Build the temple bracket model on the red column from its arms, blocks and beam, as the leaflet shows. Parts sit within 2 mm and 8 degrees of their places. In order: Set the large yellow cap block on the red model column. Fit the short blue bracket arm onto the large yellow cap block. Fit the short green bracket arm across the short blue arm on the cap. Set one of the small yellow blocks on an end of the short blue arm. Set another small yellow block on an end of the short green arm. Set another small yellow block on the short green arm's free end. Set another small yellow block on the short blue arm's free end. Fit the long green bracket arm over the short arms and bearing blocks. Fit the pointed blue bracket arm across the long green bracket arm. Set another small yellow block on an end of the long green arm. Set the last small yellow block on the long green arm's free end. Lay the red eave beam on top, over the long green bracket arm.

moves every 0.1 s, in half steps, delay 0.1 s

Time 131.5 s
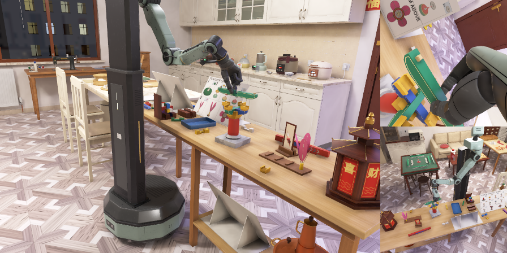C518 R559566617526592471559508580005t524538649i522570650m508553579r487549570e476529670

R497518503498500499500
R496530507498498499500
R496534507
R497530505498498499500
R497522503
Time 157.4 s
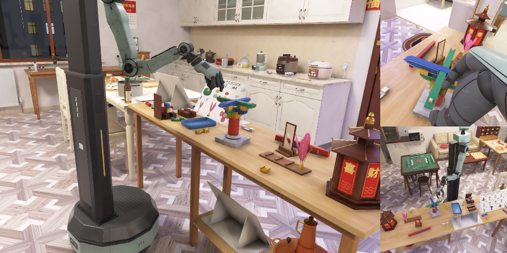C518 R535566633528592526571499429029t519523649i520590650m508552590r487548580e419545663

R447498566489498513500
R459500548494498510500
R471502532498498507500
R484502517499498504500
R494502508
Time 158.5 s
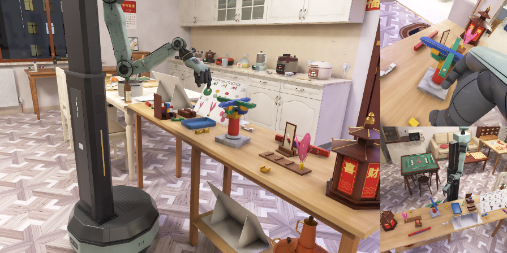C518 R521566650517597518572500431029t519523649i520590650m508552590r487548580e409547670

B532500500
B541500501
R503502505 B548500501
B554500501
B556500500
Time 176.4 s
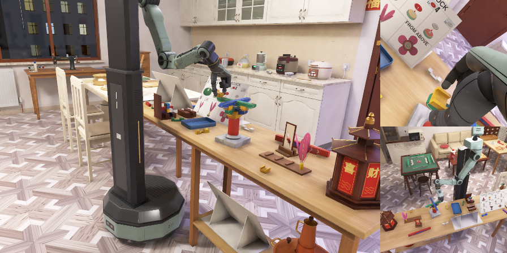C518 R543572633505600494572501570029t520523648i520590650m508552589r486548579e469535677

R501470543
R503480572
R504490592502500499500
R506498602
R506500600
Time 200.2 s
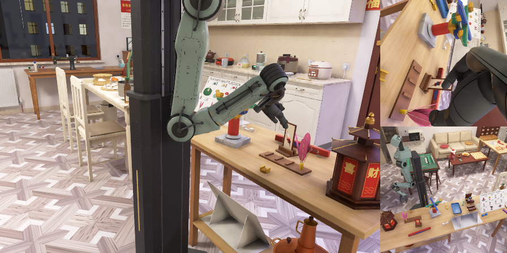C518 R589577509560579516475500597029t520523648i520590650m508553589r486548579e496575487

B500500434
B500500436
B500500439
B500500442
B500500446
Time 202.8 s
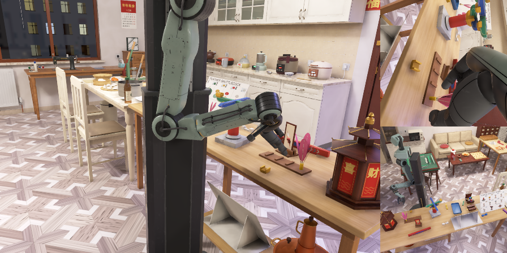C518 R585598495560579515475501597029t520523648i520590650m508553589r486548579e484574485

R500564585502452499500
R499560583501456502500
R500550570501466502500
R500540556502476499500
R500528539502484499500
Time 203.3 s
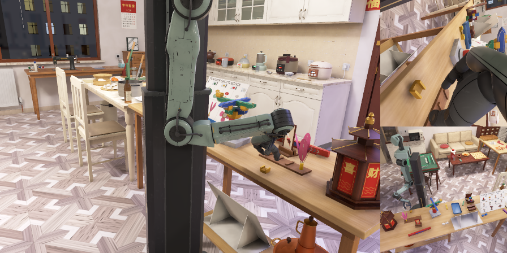C518 R584615519548579537439501579029t520523648i520590650m508553589r486548579e493575479

R501518527502490499500
R502510514
hold
hold
hold
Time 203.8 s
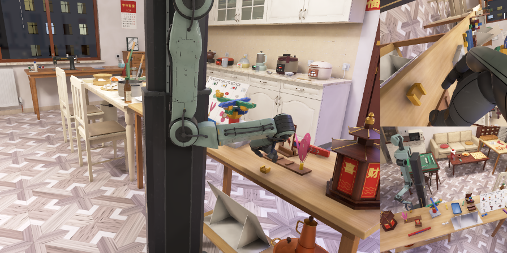C518 R584620525546579542432500574029t520523648i520590650m508553589r486548579e496576478

R497510497
R494524493
R492536492501500502500
R492542494
R495540497
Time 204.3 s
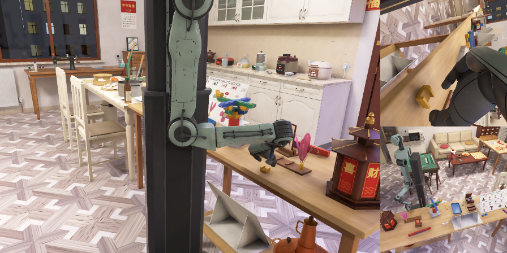C518 R583626524545579542432499574029t520523648i520590650m508553589r486548579e496576479

R498530499
R499520498
R500512500
hold
hold
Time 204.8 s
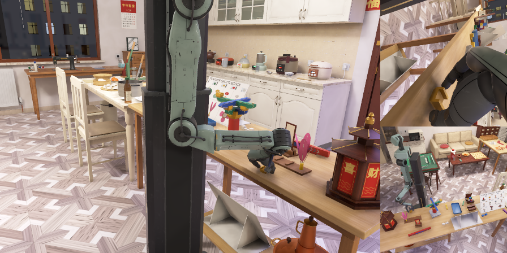C518 R583632524545579542432499574029t520523648i520590650m508553589r486548579e496576479

hold
Rt500503500i500497500
Rt500504500i500496500
Rt500504500i500496500
Rt500504500i500496500
Rt500503500i500496500
Rt499503500i500496500
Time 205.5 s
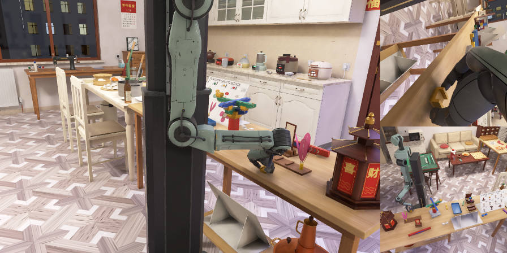C518 R583632524545579542432499574022t520528648i520585650m508553589r486548579e496576479

Rt499503500i500496500
Rt500504500i501496500
Rt500504500i500495500
Rt501500500i500499500
Rt501505499i501494499m500500499r500500499
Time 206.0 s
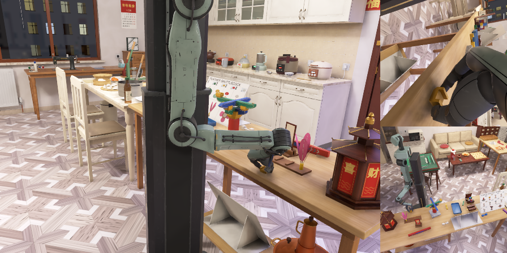C518 R583632524545579542432499574015t519532649i520580650m508553589r486548579e496576479

Rt501511497i502489497m500500496r500500496
Rt501514496i502487496
Rt501513497m500500496r500500496
Rt501514497i502487497m500500496r500500497
Rm500500496r500500497
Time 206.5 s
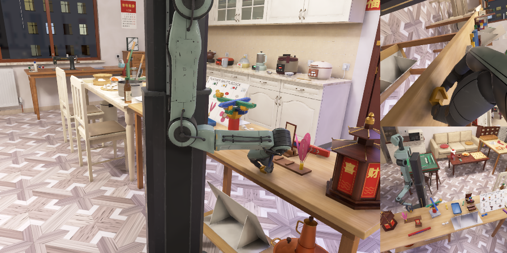C518 R583632524545579542432499574014t519533648i521579650m508553584r486548575e496576479

Rm500500496r500501497
hold
Ri501486496m500500496r500501497
Rt502513497
Ri502486496
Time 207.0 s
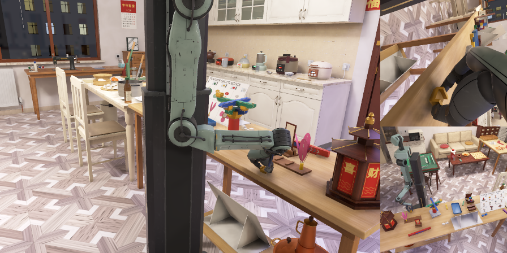C518 R583632524545579542432499574014t519533648i520579650m508553578r486549570e496576479

hold
hold
hold
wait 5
R500482500
R503462497500502500500
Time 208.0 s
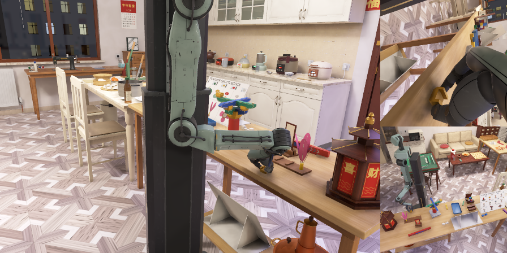C518 R583632524545579542432499574014t520533648i521579650m508553577r486549569e496576479

R510446485500512500500
R518436475500524500500
R525436469500538500500
R531438463500548500500
R531444463500554500500
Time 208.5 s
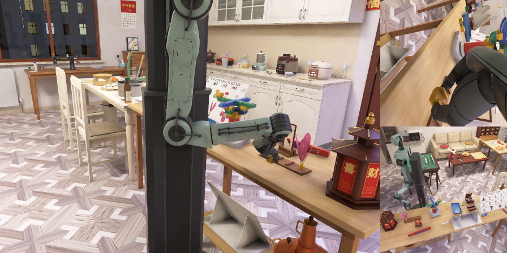C518 R588616517553579531450500587014t520533648i521579650m508553577r486549569e492575479

R529448468499556498500
R525452471499556498500
R526452472499556498500
R526454474499554498500
R526456474499554498500
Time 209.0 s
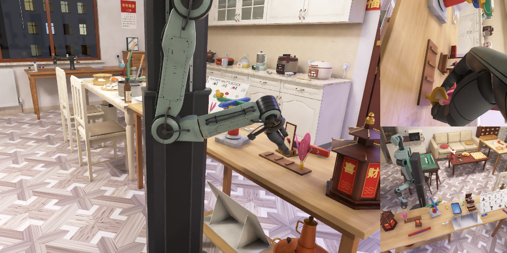C518 R596602507561579500500500600014t520533648i521579650m508553577r486549569e482574479

R526458474499556498500
R526458474499556498500
R526458474499554498500
R529458476499554498500
R529458476499554498500
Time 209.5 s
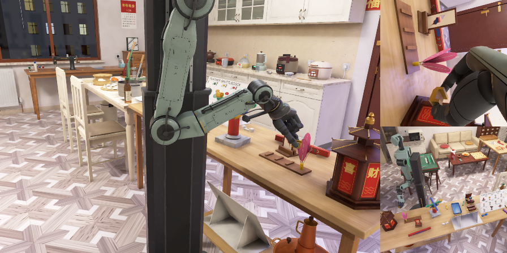C518 R602591498553579470550500586014t520533648i521579650m508553577r486549569e481574476

R531456475499554498500
R530456473498556499500
R530456473498556499500
R532456473498556501500
R534456470498554501500
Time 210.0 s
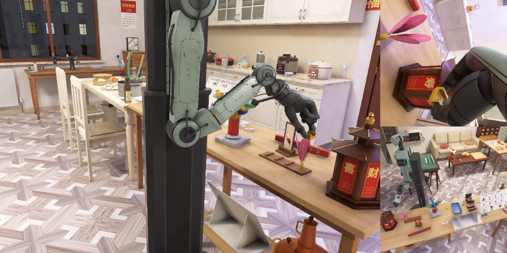C518 R609579490531579447587499550014t520533648i521579650m508553577r486549569e496576477

R535454468498554501500
R534452466498556501500
R536448464498554501500
R536446464498552501500
R534450466498544501500
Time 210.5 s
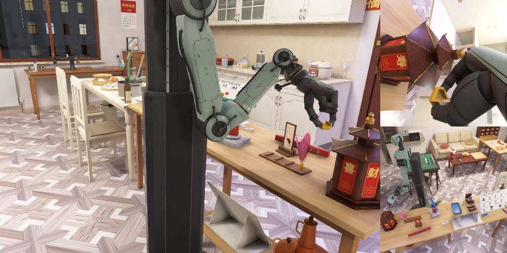C518 R617565480501579439600499501014t520533648i521579650m508553577r486549569e522573487

R530456471499536502500
R521468478501526502500
R514476484500516500500
R506488490
R501496498498502501500
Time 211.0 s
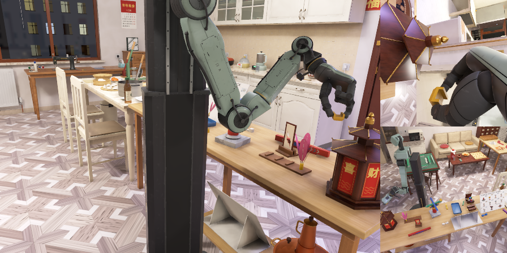C518 R623556473485579441597500474014t520533648i521579650m508553577r486549569e541567492

hold
hold
hold
B500500503
B500500509
B500500516
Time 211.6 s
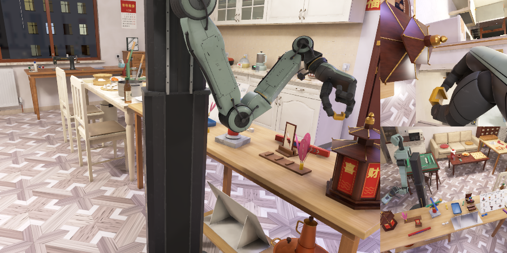C518 R623556474484579440597500474014t520533648i521579650m508553577r486549569e542566492

B500500523
R501500502 B500500530
B500500536
B500500542
B500500547
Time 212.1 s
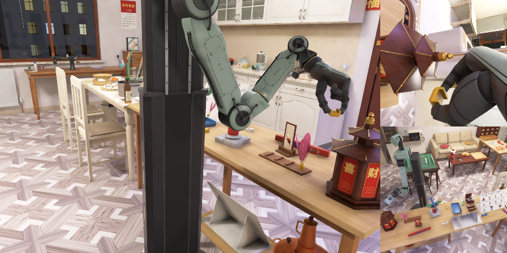C518 R625556486490579439599500484014t520533648i521579650m508553577r486549569e542566497

R499500502 B500500552
B500500555
B500500559
B500500563
B500500565
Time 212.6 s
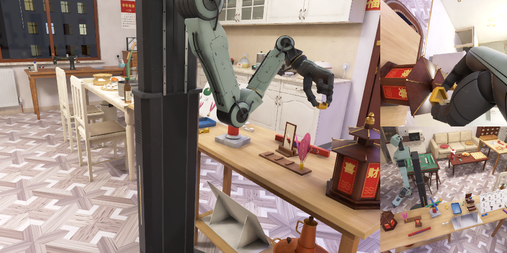C518 R624556512503579438600500504014t520533648i521579650m508553577r486549569e542566506

B500500567
B500500568
B500500568
B500500567
B500500566
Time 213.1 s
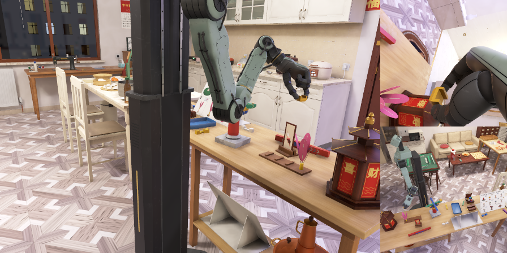C518 R616556545518579441596500529014t520533648i521579650m508553577r486549569e538566518

B500500565
B500500562
B500500559
B500500555
B500500552
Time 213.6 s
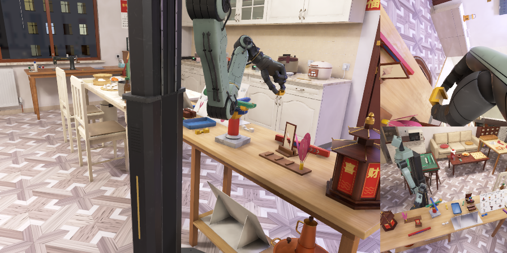C518 R602556572532579447586500551014t520533648i521579650m508553577r486549569e532566527

B500500547
B500500541
B500500535
B500500529
R502500499 B500500523
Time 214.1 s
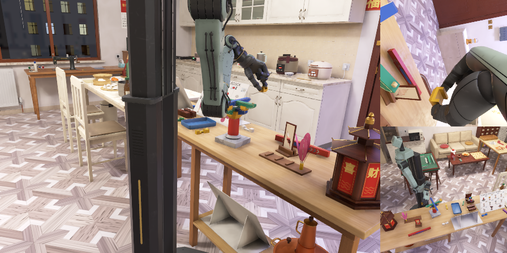C518 R587556589541579453576500565014t520533648i521579650m508553577r486549569e526566533

B500500517
R501498498 B500500510
hold
hold
R500516500 B500500500
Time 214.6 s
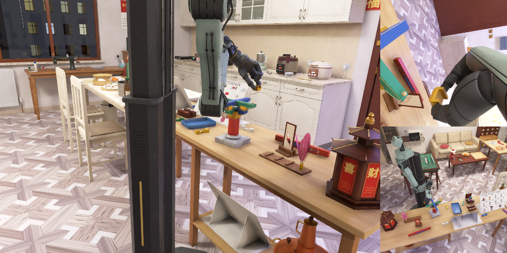C518 R582556594543579456572500569014t520533648i521579650m508553577r486549569e525566534

R502534499
R502536499
R502530499
R500516500
hold
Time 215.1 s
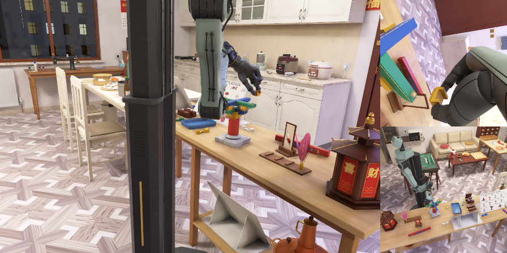C518 R583563594543579456572500569014t520533648i521579650m508553577r486549569e524568530

hold
R492510502500498500500
R487520506
R487524506500498500500
R489524505
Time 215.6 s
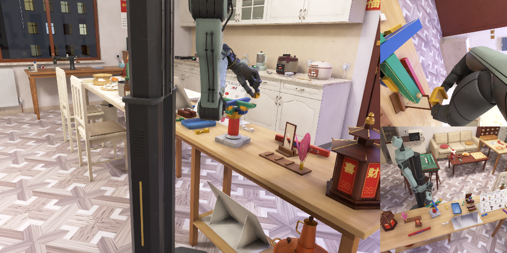C518 R581566595543579456571500570014t520533648i521579650m508553577r486549569e523569529

R495518503
R499510502
R500504500
hold
hold
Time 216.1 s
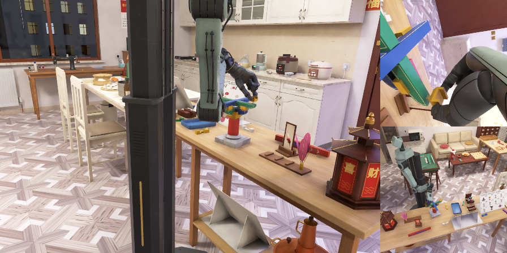C518 R580570596544579456571500570014t520533648i521579650m508553577r486549569e522570527

R500502500
R500504500
R502506499
R502504499502500499500
R500504500
R500508500
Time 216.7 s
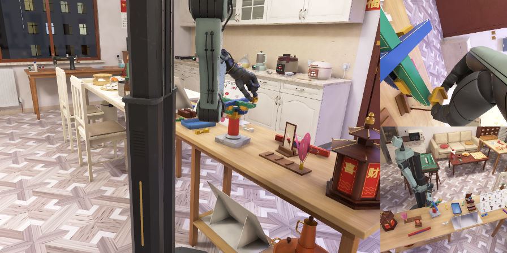C518 R580571596544579457571499570014t520533648i521579650m508553577r486549569e522570526

R500510500
R500510500
R500506500
hold
R499500498
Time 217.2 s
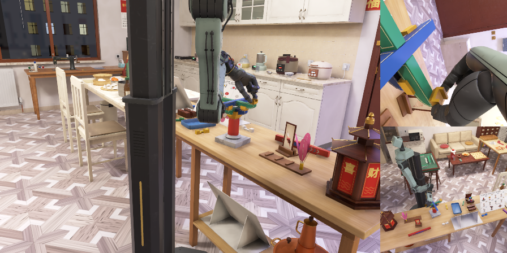C518 R580573596544579457571499570014t520533648i521579650m508553577r486549569e522570525

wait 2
R500500500t501507499i501493499
Rt499500500i500499500
Rt500499500i500501500
hold
Rt501500500i500501500
Rt501499500
Rt500495500i499505500m500500501r500500501
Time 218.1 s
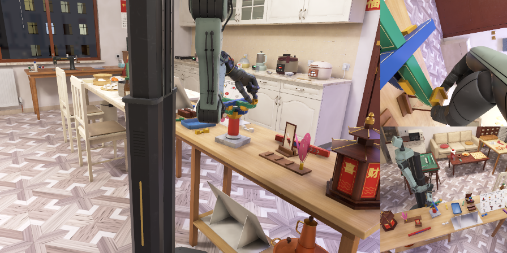C518 R580573596544579457571499570017t520531649i521581650m508553577r486549569e522571525

Rt500494500i499506500m500499506r500499505
Rm500500507r500499507
Rt500498500m500500507r500499507
Rm499500506r500500505
Rm499500503
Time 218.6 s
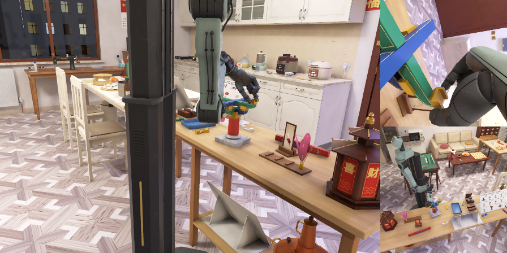C518 R580573596544579457571499570025t520525649i520587650m508552585r486548577e522571525

R500490500m500500503r500500502
R502474499
R520468499501500502500
R553478496506500507500m500501501
R585492492511502511500
